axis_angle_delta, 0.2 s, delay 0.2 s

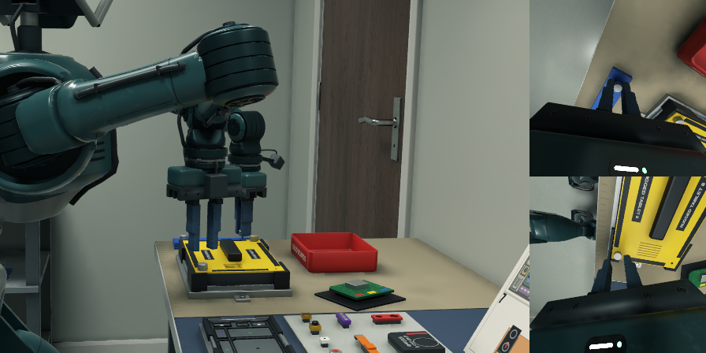R 301 -92 86, -1 -1 -100, 92 40 -1, 23. L 420 237 37, 0 1 -100, 27 -96 -1, 14. Base. Camera 160 -1318 371, 19 97 -14, 98 -19 3

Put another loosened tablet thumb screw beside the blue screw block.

right position: 0.0 0.0 0.0
left position: 0.0 0.0 -0.9; gripper: 0.8
base: 0.0 0.0 0.0
